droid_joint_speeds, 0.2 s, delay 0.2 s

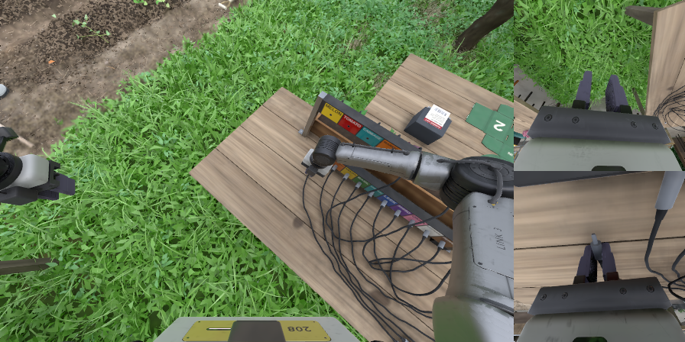R joints 72 42 -106 97 71 -64 98, 485 -219 51, 0 0 -100, -59 -81 0, 12. L joints 107 94 -100 128 93 -96 55, 330 451 333, 0 0 -100, 34 -94 0, 25. Torso joints 417. Base. Head 0 69. Camera 216 0 740, 36 0 -93, 0 -100 0

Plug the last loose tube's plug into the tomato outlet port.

[0.01, 0.02, 0.00, -0.07, 0.06, 0.02, -0.08, 1.00, 0.00, 0.00, 0.00, 0.00, 0.00, 0.00, 0.00, 0.73, 0.000, 0.000, 0.000, 0.00, 0.00, 0.00]
